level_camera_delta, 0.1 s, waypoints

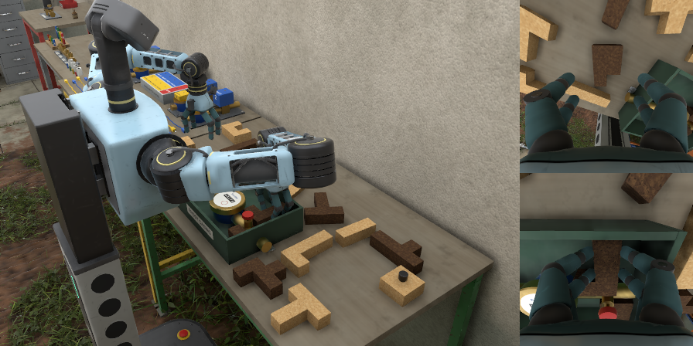R 15 801 1084, 0 100 -1, 56 0 -83, 31, tips 19 -22 130, 19 25 131, -19 24 131, -19 -23 131. L -214 699 1397, 0 100 0, 84 0 -54, 84, tips 19 50 131, 19 -50 131, -19 -50 132, -19 50 131. Base. Camera 1660, -2 53 85, 100 3 0

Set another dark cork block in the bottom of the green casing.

R500511500501501499485t500513496i500479493m500479493r500519494 L500500500500500500499t500500500i500499500m500500500r500500500 B501500500
